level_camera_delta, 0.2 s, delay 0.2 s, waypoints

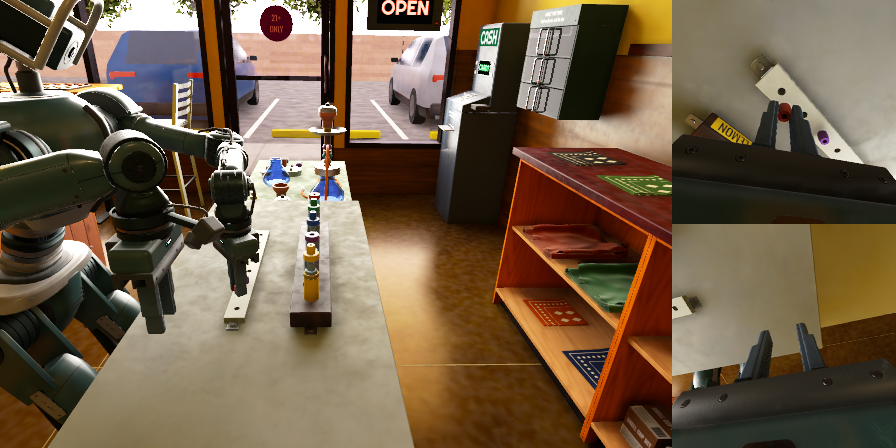R -226 332 458, 0 100 0, 3 0 -100, 31. L -188 448 713, 0 100 0, -60 0 80, 15. Base. Camera 506, 1 40 92, 100 -2 0

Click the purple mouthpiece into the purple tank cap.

R507527585500500499500 L530448575500468500485 B500500500
